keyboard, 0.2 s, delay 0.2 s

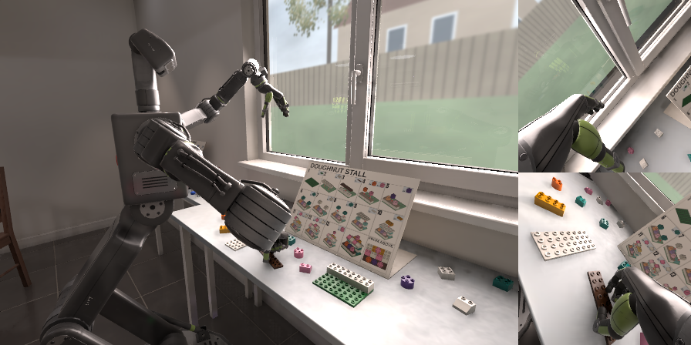R 23 472 795, 0 100 -1, 37 1 93, 16, tips 17 25 106, 17 68 107, 6 44 74, -10 40 66, -21 39 60. L 71 18 1227, 0 100 0, -93 0 -36, 96, tips 15 12 123, 21 -106 124, 4 -106 125, -13 -107 122, -28 -104 102. Base. Camera 1234, -1 22 97, 100 3 0

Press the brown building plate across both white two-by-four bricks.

R> r1 x15 thumb 0 1 0 index 0 -1 -1 middle 0 0 -2 ring 0 0 -1 little 0 1 -2
